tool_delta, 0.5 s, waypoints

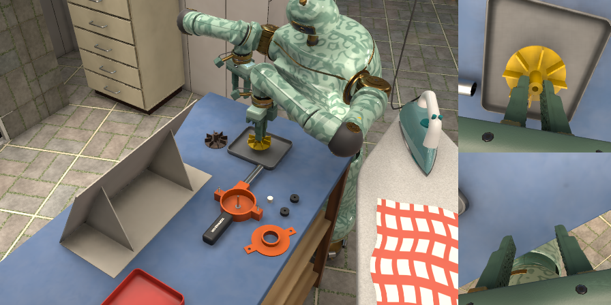R 40 809 1258, -1 100 -1, -63 0 78, 48. L 99 837 1049, 1 100 -1, 54 1 84, 15. Base. Camera 1722, 0 66 76, 100 0 0

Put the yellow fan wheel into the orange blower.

R501499500 L472408459500501499485 B500500500
